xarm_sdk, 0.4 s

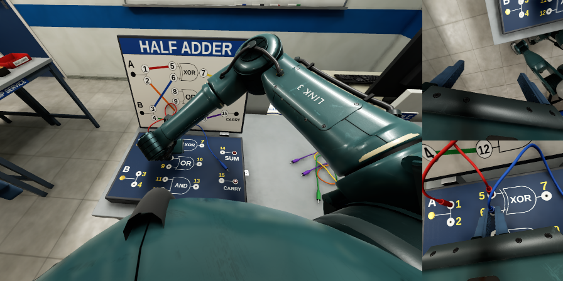R 494 10 66, 59 -17 -79, -28 -96 -1, 11. L 347 321 275, 1 -1 -100, -74 -68 0, 110. Base. Head -17 50. Camera 101 -23 534, 62 -19 -76, -30 -95 0
right.set_servo_cartesian([494.1, 9.6, 65.6, -179.5, -37.7, -16.7])
right.set_gripper_position(82)
left.set_servo_cartesian([347.2, 321.2, 274.8, 180.0, -0.7, -47.4])
left.set_gripper_position(850)
base.move(0.0, 0.0, 0.0)
head.move(-17.4, 49.9)

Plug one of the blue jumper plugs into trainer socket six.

right.set_servo_cartesian([494.8, 10.2, 68.3, -180.1, -36.2, -16.3])
right.set_gripper_position(0)
left.set_servo_cartesian([348.5, 321.2, 274.5, 179.9, -0.6, -47.4])
base.move(0.0, -0.1, 0.0)
head.move(-17.3, 49.9)
